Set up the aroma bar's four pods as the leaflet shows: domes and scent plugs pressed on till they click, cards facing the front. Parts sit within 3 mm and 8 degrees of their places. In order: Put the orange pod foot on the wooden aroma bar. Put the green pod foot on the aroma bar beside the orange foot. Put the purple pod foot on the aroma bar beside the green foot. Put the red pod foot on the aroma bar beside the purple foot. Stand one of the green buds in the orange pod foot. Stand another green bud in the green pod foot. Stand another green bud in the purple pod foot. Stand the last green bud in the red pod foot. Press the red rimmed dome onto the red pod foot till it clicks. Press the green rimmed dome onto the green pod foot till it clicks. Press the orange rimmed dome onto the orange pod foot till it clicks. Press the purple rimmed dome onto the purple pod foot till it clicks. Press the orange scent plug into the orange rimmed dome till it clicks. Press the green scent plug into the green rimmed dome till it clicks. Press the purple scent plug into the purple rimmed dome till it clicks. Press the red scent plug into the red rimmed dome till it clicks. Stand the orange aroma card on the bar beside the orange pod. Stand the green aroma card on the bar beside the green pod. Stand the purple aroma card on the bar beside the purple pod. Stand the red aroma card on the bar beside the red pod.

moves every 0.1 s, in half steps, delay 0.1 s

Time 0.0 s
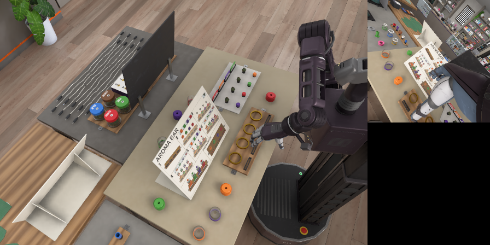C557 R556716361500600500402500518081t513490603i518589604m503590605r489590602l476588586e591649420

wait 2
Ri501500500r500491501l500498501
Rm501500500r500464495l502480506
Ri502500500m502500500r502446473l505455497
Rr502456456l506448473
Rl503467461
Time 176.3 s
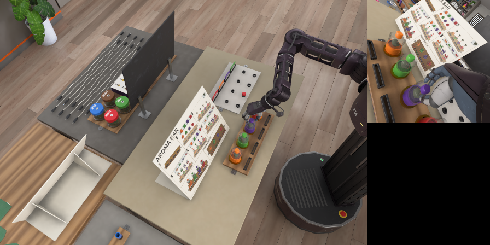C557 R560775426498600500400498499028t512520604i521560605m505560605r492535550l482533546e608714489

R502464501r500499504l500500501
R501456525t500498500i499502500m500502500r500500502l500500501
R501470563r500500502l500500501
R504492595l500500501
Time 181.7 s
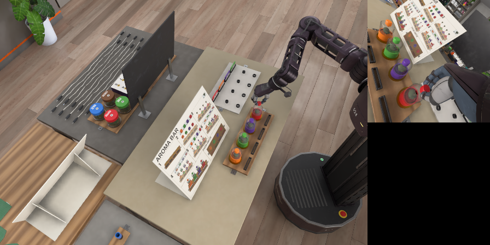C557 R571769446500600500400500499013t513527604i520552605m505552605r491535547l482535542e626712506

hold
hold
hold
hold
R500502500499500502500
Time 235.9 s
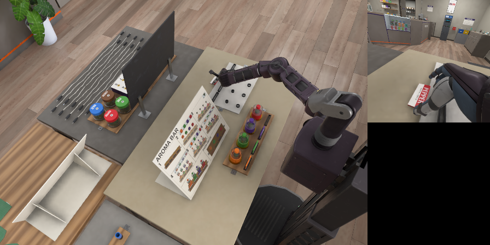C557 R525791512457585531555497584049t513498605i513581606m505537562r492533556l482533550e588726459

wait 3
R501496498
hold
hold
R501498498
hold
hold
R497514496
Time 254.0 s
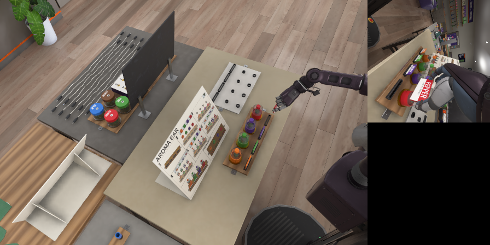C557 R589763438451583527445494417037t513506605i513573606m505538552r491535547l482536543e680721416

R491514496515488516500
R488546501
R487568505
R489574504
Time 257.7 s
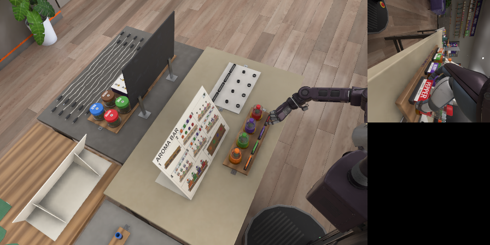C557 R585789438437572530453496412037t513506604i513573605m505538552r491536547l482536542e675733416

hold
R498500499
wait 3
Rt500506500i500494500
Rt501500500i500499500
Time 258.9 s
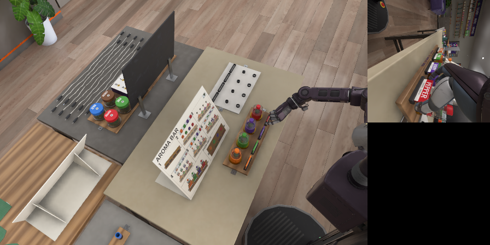C557 R585789438437572530453496412044t513502604i512578605m505538553r491536547l482535543e675733417

Rm500500505r500499503l500499503
R504492495i500499500m500500505r500500502
R511476492r500500502l500500501
R519458487m500500503
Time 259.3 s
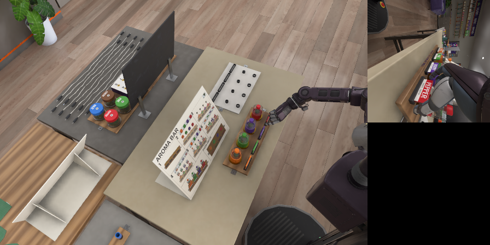C557 R585789438437572530453496412048t513498604i512580605m505537560r491534551l482533547e676733416

R525448485r500500502l500500501
R528436482t499495500i500506500r500500502l500500501
R532424480l500500501
R534416479r500500502l500500501
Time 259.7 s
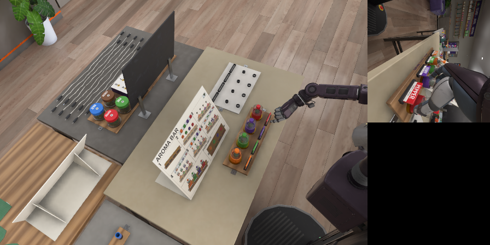C557 R590779435437572531453497412049t513497604i512581605m505537562r492534554l482533548e682728414

R537414478l501500501
R533420478
R524438482
R513462491l500500501
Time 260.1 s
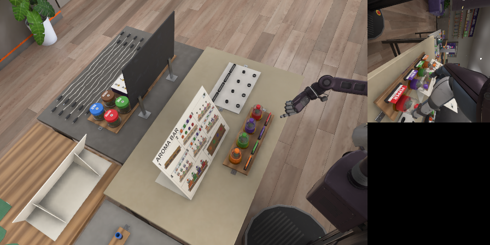C557 R598762431437572531453497412055t512493604i512584605m505537562r492533556l482533549e691721408

R504484495
hold
R498500499
hold
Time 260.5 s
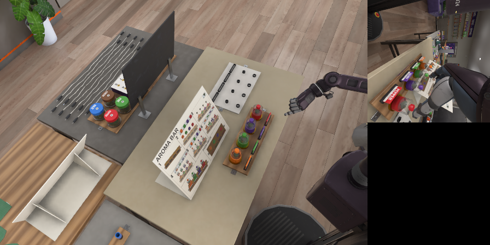C557 R600757430437572531453497412055t512494604i512584605m505537562r492534556l482533550e694719407

hold
hold
hold
hold
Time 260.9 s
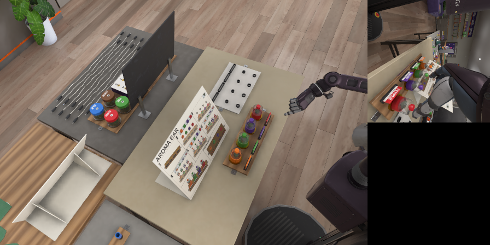C557 R600757430437572530453496412055t512494604i512584605m505537562r492534556l482533550e693719407

hold
hold
hold
hold
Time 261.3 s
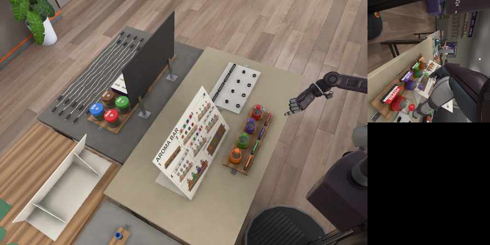C557 R600757430437572530453496412055t512494604i512584605m505537562r492534556l482533550e693719407

done
